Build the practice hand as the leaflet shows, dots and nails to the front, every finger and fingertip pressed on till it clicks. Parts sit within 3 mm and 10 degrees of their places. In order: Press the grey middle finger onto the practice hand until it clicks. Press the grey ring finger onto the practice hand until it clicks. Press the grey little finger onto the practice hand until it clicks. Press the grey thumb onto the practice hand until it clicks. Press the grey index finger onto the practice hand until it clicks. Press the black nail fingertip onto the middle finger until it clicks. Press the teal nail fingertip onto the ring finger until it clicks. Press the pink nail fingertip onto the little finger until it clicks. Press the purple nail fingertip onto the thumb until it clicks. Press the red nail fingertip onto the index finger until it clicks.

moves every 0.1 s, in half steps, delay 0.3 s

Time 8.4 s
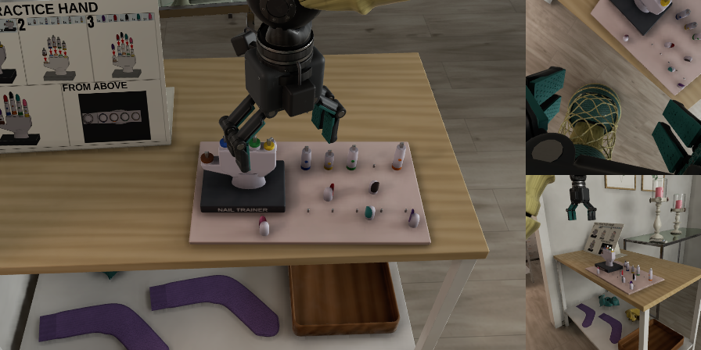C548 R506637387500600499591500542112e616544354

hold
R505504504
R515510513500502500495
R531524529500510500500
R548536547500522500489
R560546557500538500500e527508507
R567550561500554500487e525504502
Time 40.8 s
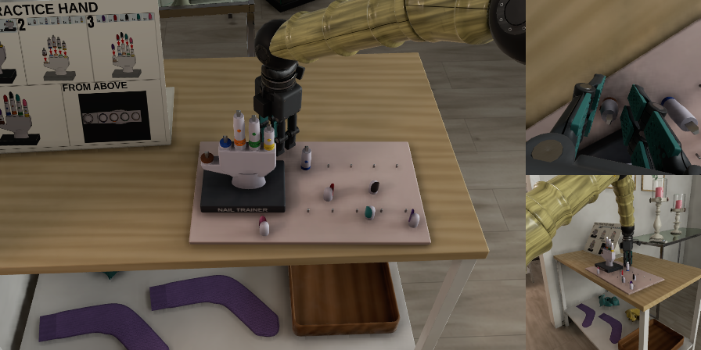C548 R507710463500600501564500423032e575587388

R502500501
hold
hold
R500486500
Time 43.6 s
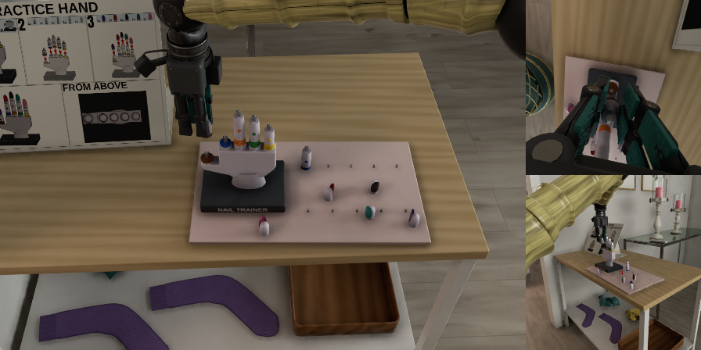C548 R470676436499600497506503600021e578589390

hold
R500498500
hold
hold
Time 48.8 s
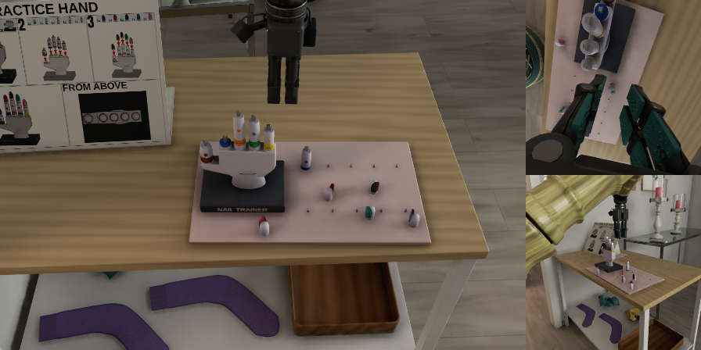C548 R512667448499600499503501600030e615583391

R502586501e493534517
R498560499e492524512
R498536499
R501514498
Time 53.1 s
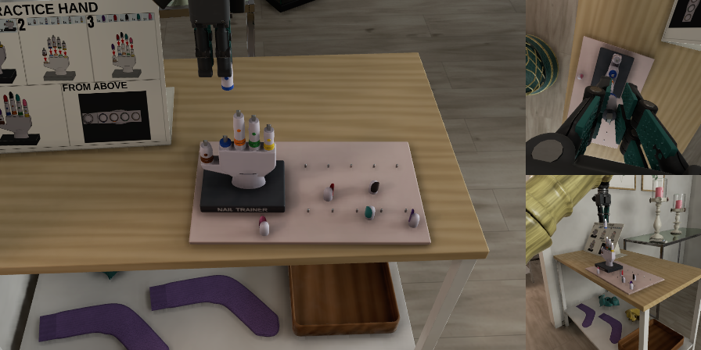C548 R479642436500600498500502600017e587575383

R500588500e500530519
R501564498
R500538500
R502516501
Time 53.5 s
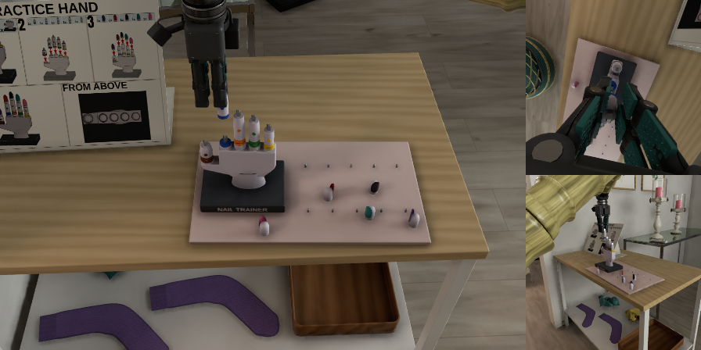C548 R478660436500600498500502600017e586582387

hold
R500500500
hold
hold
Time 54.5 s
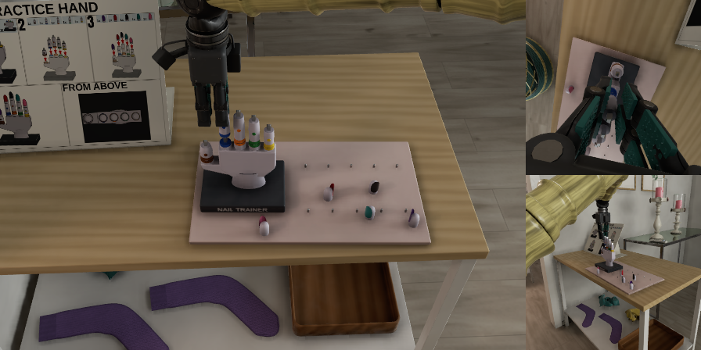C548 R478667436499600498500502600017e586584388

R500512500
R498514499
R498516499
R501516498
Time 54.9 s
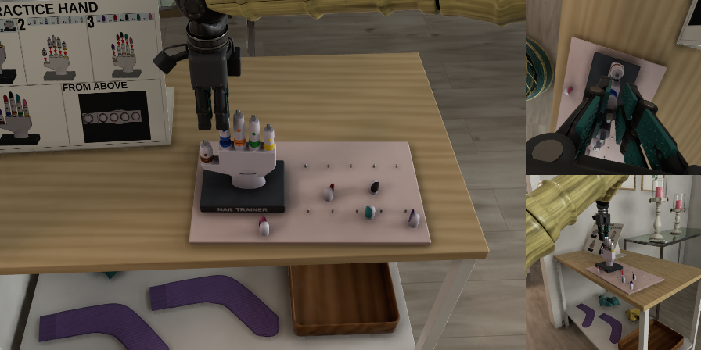C548 R478669436499600498500502600017e586584389

R501518498
R500522500
hold
R500518500
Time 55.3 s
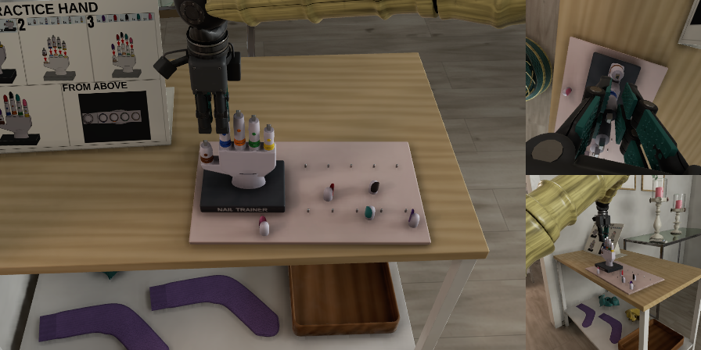C548 R478671436499600499500501600017e586585389

R500512500
R500504500
R500498500
R500494500
R500492500
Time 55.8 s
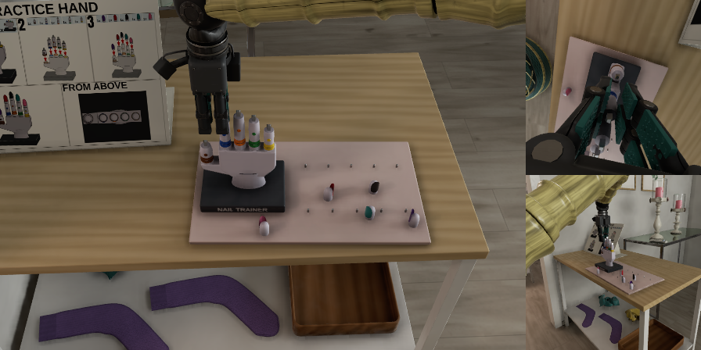C548 R478671436500600498500502600017e585585389

Re505504506
hold
hold
R500492500500500500510
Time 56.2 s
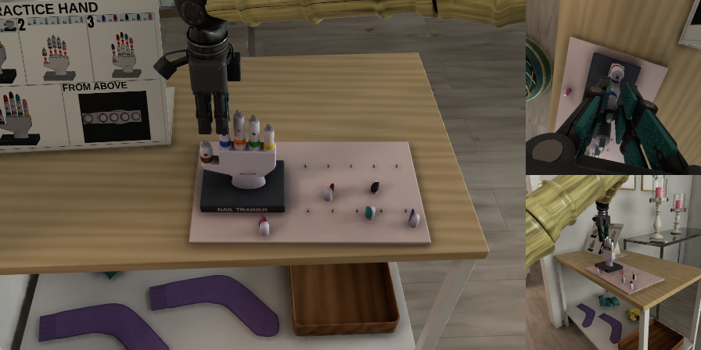C548 R478671436499600498500502600017e586585389

hold
hold
hold
hold
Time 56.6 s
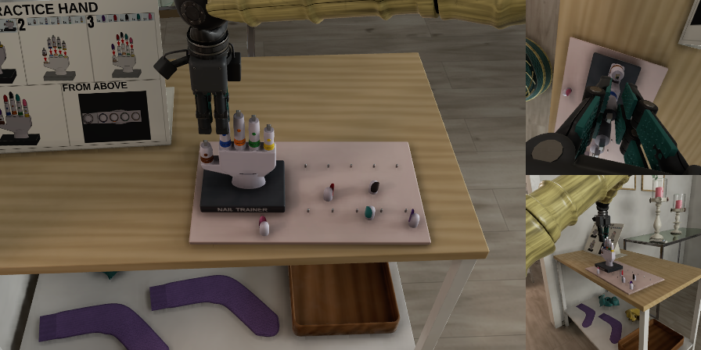C548 R478670436499600498500502600026e587585390

hold
R501500498
hold
hold
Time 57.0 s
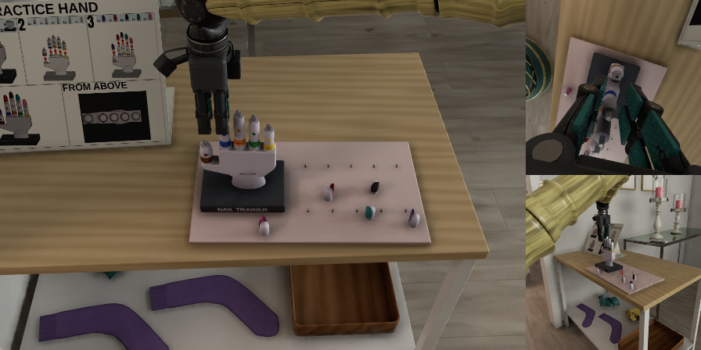C548 R478670436499600498500502600027e586585390

R500486500
R500468500
R507442498
R520428496
R549438497500498500500e549472490
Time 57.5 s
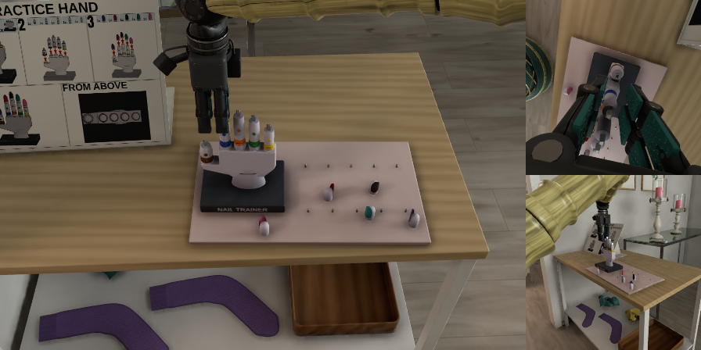C548 R478667436499600498500502600027e587584389

R576464497500496500500e575478496
R597502497500494500500e594486501
R607528494501494498500e602494503
R609548493501494498500e601504505
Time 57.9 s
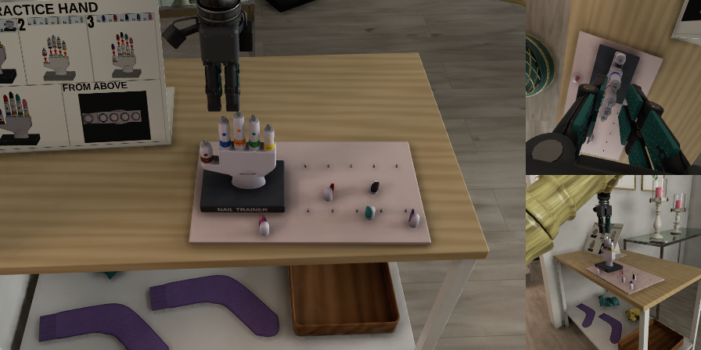C548 R486656435499600498499502600027e592578387

R604558495500494500500e595510505
R602566497498494499500e589516505
R598568496501496498500e583522503
R594574496501496498500
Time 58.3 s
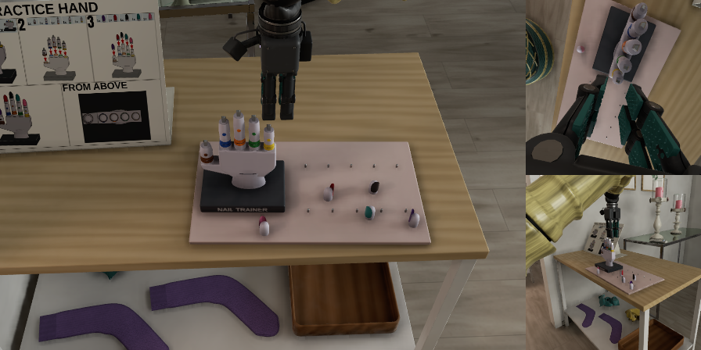C548 R511664434499600499494501600027e619578387

R590578495501494498500
R587582496501494498500
R583582497500494500500e566536504
R570578497500496500500e556538507
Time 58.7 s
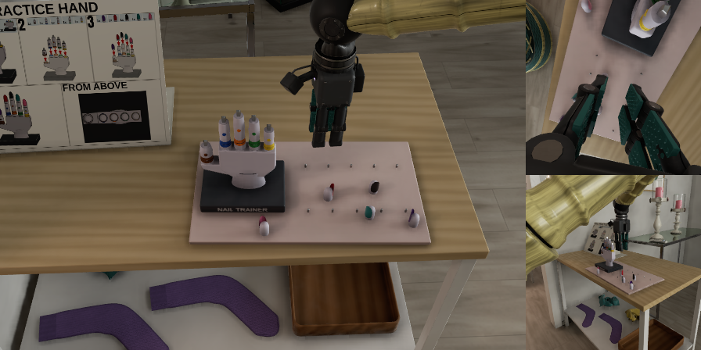C548 R532680434500600500490500600027e636583388

R554572496e538532506
R530552497e519522506
R513534498
R504514499
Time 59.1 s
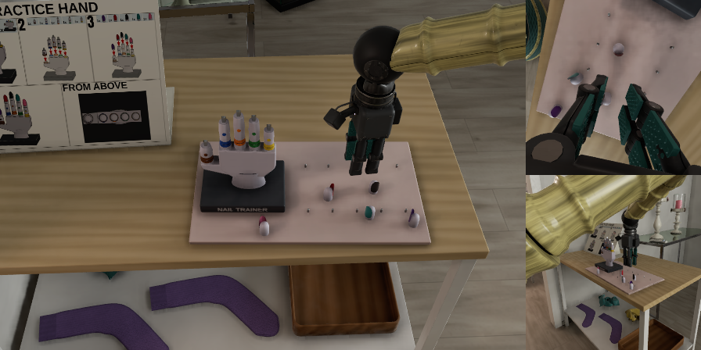C548 R547697433499600500488500599027e648590389

hold
R500498500
hold
hold
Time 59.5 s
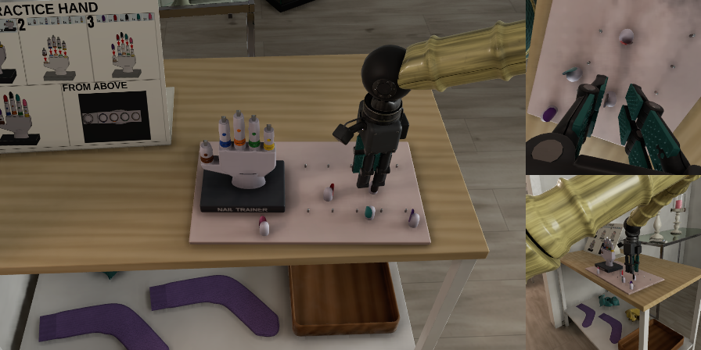C548 R549702433500600500488500599027e649592390

hold
R498504499
R498510499
R498518499
R500524500
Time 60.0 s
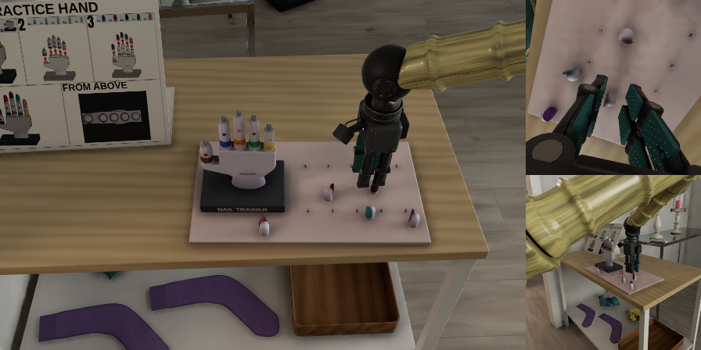C548 R549702433500600500488500599027e649592390

R500526500
R498522499
R498518499
R500512500
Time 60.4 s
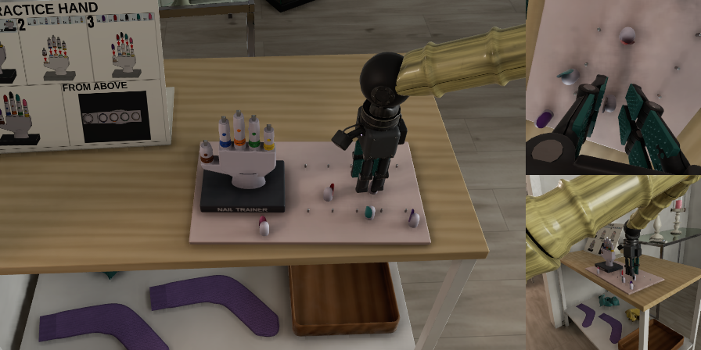C548 R549707433500600500488500599027e647593391

R500506500
R498502499
R498500499500500500473
hold
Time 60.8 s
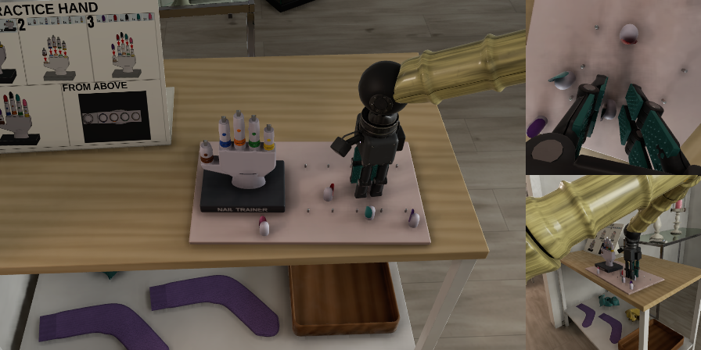C548 R549710433500600500488500599027e646594392

hold
hold
hold
hold
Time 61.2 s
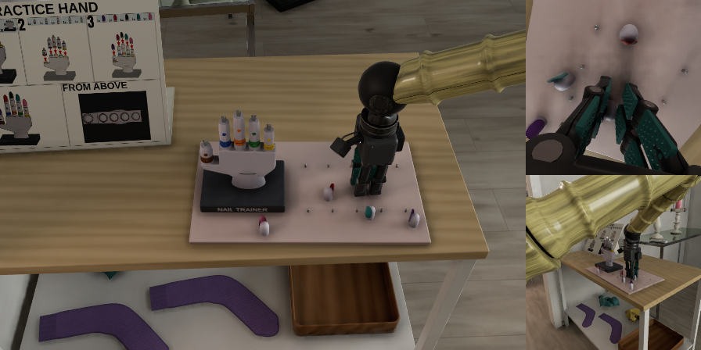C548 R549710433500600500488500599017e646594392

R501486498e508498496
R499466497e511492493
R492436498e509478486
R484414499e502466482
R462402501501502498500e480462483
R439400501501504498500e457460489
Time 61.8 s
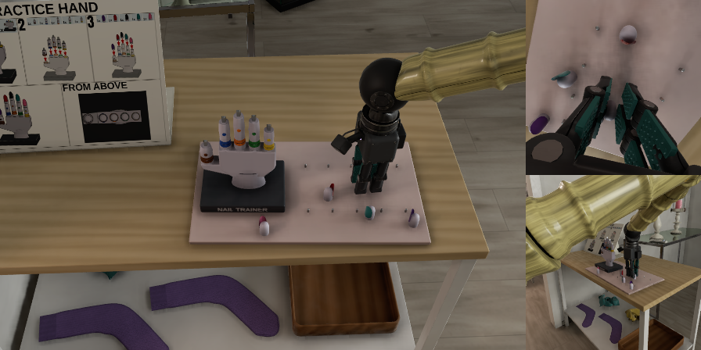C548 R548705433500600500488500599017e648592390

R420408502498504499500e439460495
R411414503498504499500e427464498
R406422504500506500500e420470500
R402428504500506500500e416474499
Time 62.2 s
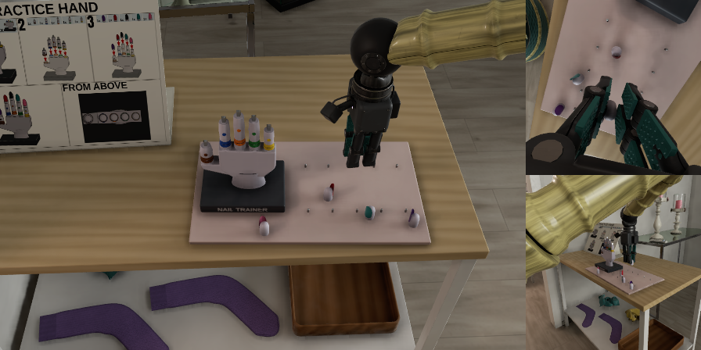C548 R539684433500600500490500599017e640583387

R398432503500504500500e412478499
R396438503500504500500e408484498
R392442503502506501500e403488496
R391450505
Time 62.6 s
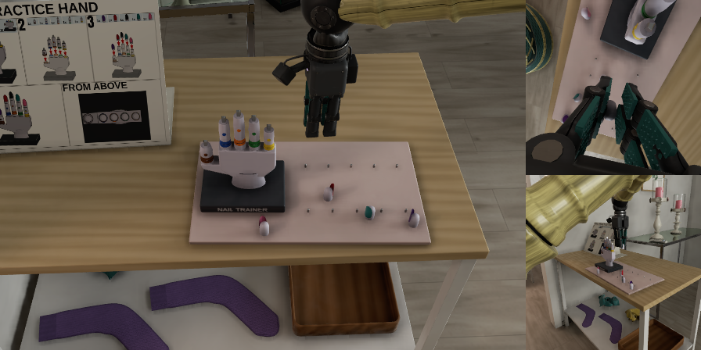C548 R518668434501600499493501600017e622578387

R398466503500502500500
R413484504499502502500
R442502503
R474514502
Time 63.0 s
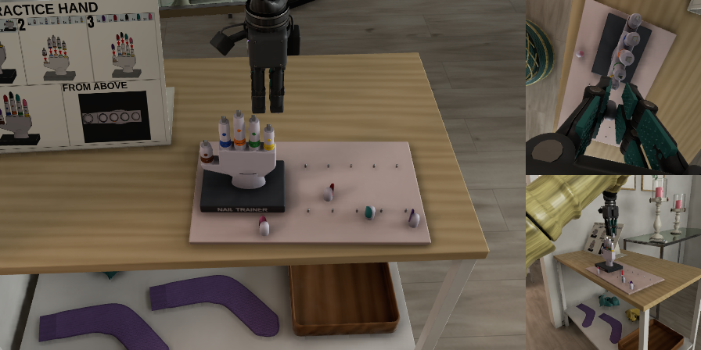C548 R498657435501600499496501600017e606576386

R492512499
hold
R500500500
hold
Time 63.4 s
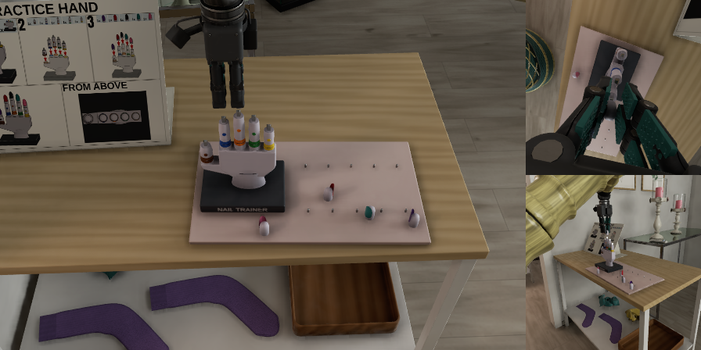C548 R485657435500600499497501600017e593578386

hold
R500504500502504501500
R500506500504508501500e504498499
R500506500
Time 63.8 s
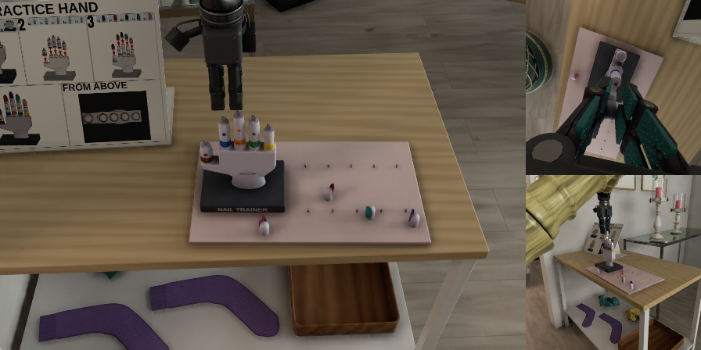C548 R485657436500600499497501600017e593578386

R500508500502502501500
R501510498
R501510498
R500512500
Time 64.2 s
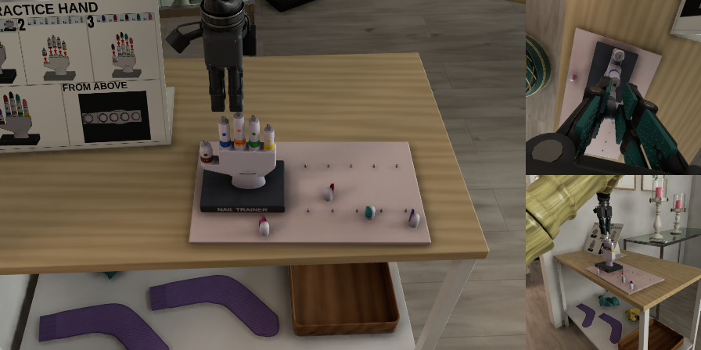C548 R485659436499600501501499600017e593578386

R500516500
R500520500
R500520500
R500520500
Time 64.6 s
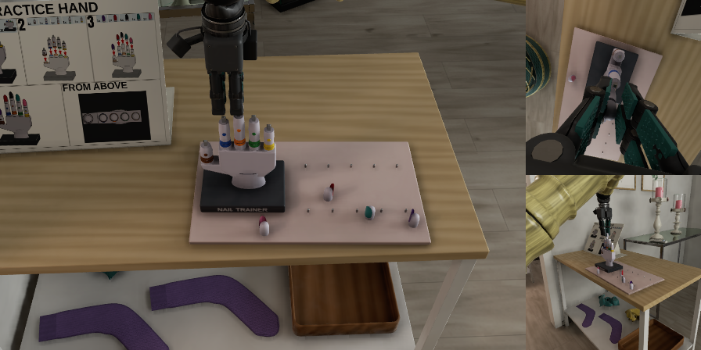C548 R485660436499600501501499600017e593578386

hold
hold
R500506500
R500500500498500499510
R500498500
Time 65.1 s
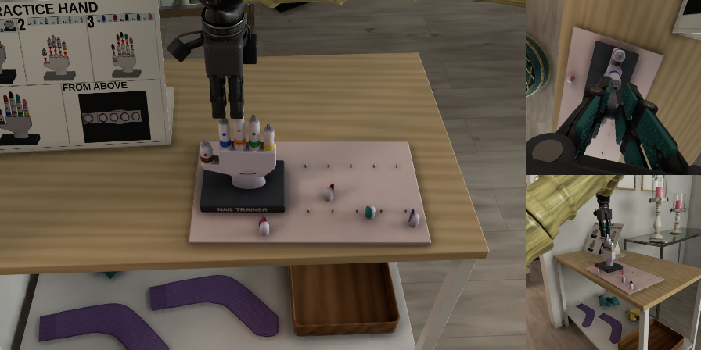C548 R485662436499600502501498600017e593578386

hold
hold
hold
hold
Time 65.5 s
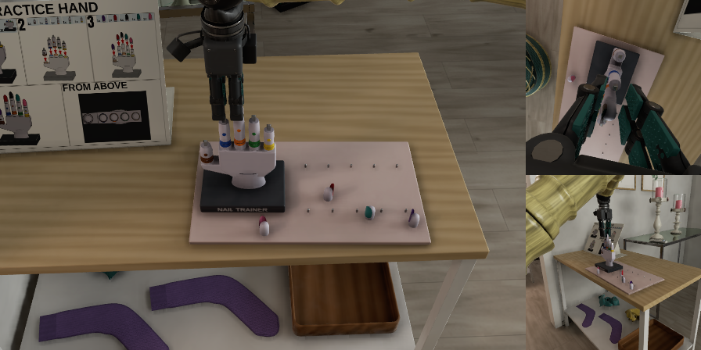C548 R485662436500600501501499600027e592578386

R498484499e504500499
R501466498e506494495
R505444497e507482490
R512436495e515476486
R535456488500504500500e538474487
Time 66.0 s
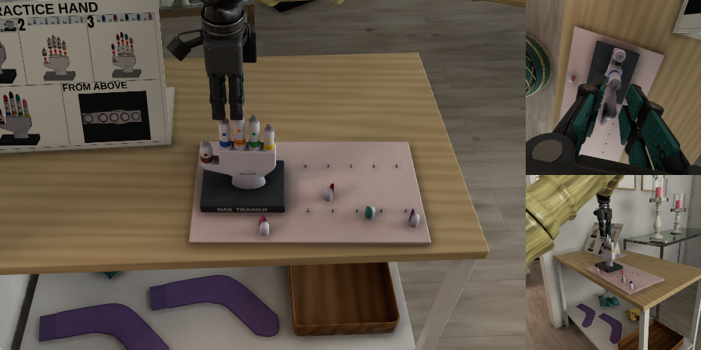C548 R485660436500600501501499600027e593578386

R560490481500506500500e564478491
R585526477500510500500e584484493
R599550473500516500500e594490494
R602566470498518499500e594496496
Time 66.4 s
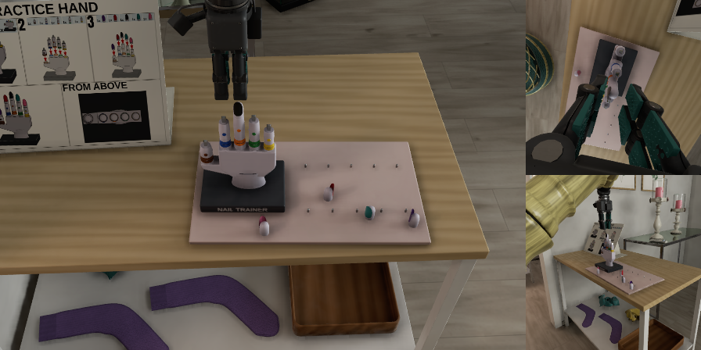C548 R488649434500600501502499600027e597574384

R600570471498520499500e585500496
R595576472498520499500e579506496
R593578473498520499500e575510495
R591580472498518499500e569512495
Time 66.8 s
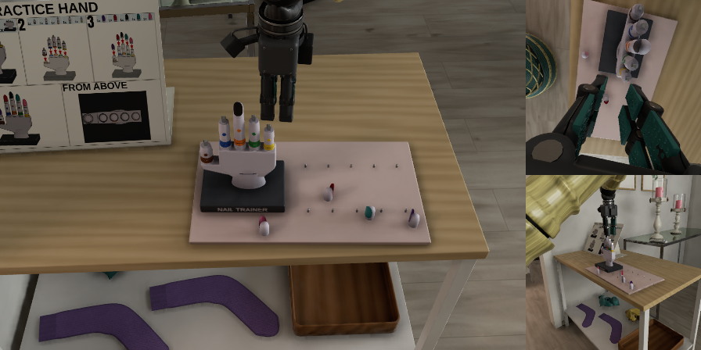C548 R511660428499600501514499599027e621571382

R590582474498518499500e564514495
R588584475498518499500e561516499
R584584474498518499500e555518499
R574580478498514499500e547520498
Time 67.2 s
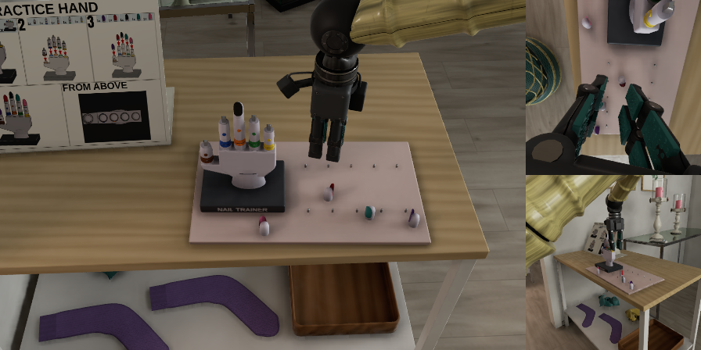C548 R531678422499600501528499596027e637573381

R562570482501510498500e538520499
R542550488501506498500
R521532492
R509516497
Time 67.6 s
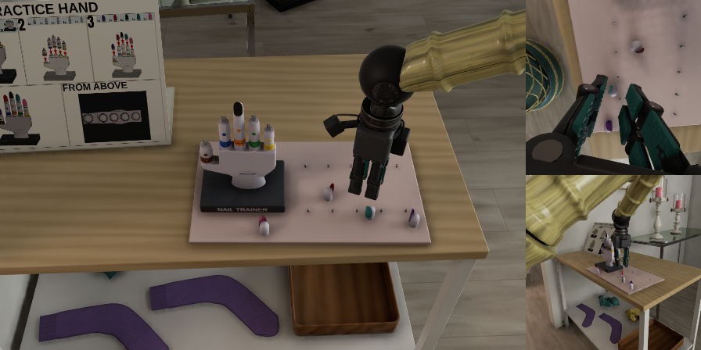C548 R548695417499600500539500592027e647578381

R503504499
hold
hold
hold
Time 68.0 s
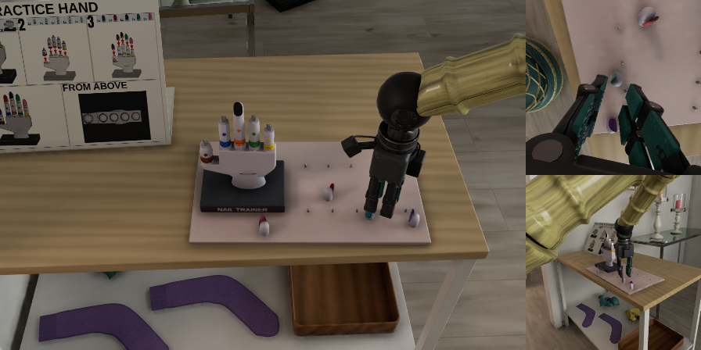C548 R553702416500600500541500591027e649579382

hold
hold
R498500499
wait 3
R498504499
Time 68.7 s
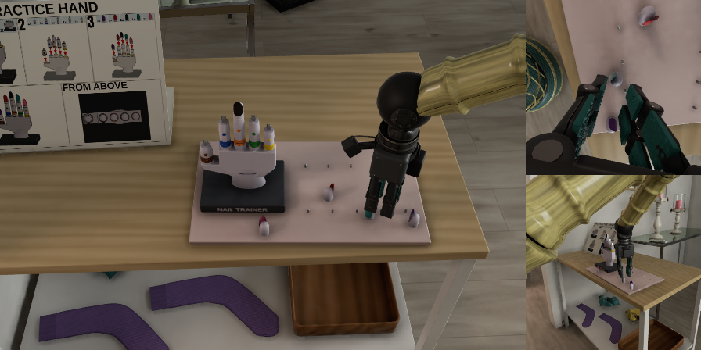C548 R553701416500600500541500591027e649579382

R498510499500498500500
R498518499
R500524500
R500524500
R498522499
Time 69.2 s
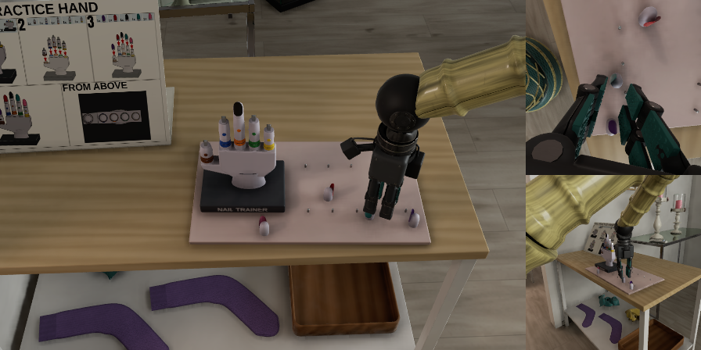C548 R553704416500600500540500592027e648580382

R499516497e499510508
R501512498
R502508501
R500504500
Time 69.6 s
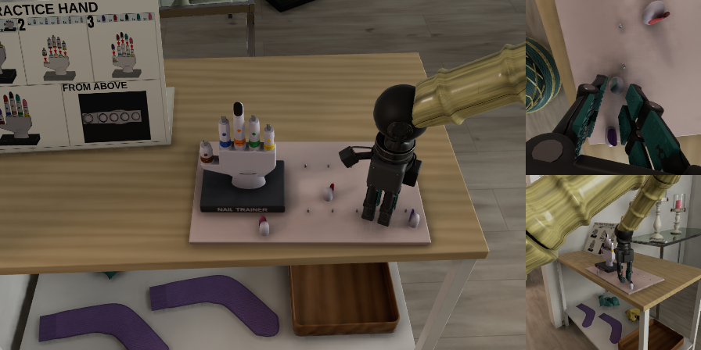C548 R552708416500600500540500592027e646581384

hold
R498500499500500500473
hold
hold
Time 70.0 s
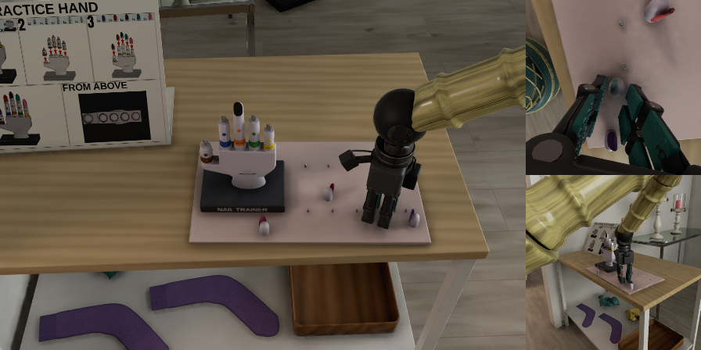C548 R553710416500600500540500592027e646582385

hold
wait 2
R501484498
R498466499
R481440507500494500500
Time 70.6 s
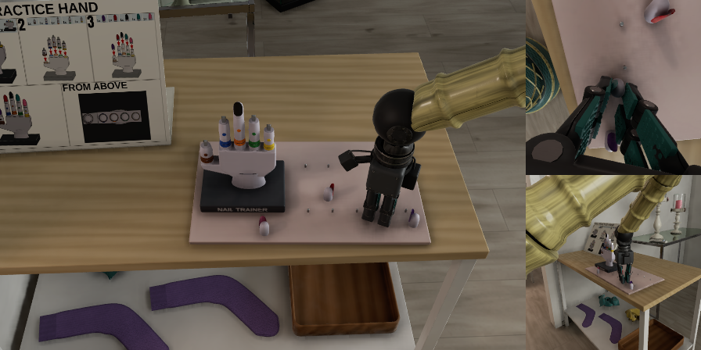C548 R552710416500600500540500592017e646582385

R460422514500488500500e490482491
R438412522500476500500e475486498
R426412527500464500500e463490505
R419414531500460500500e451494509
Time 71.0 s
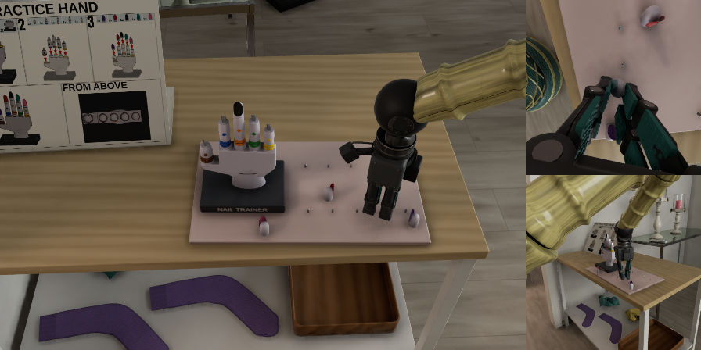C548 R551703417500600500539500592017e647579383

R414418533500458500500e443496513
R412422533500458500500e436498515
R409424534500458500500e431500514
R407426533500458500500e426504514
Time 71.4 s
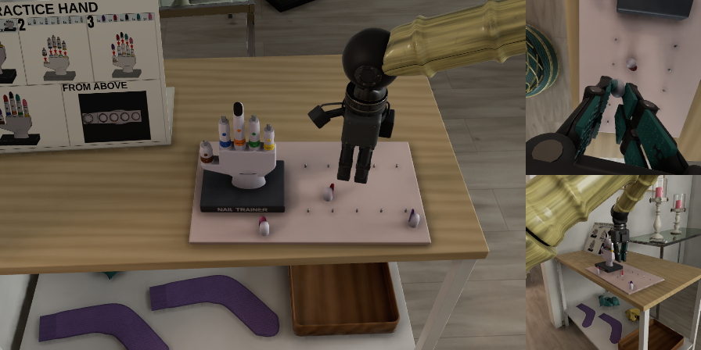C548 R534682423500600500513500599017e636577384

R407428533502460501500e422506513
R414438533502466501500e423504511
R423450530502476501500e428506509
R440470523502486501500
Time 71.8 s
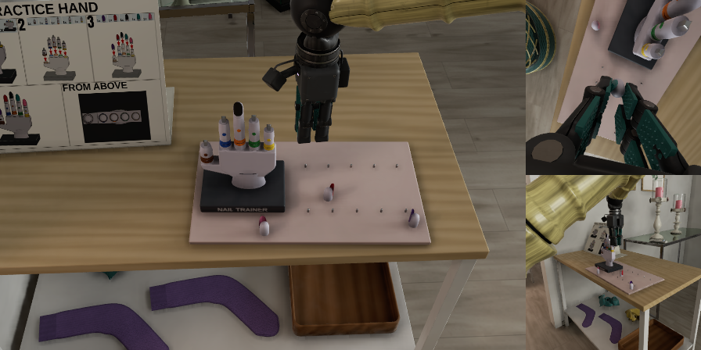C548 R515665431500600499482501598017e620577387

R462494515
R483512507
R495522503499500502500
R500518500
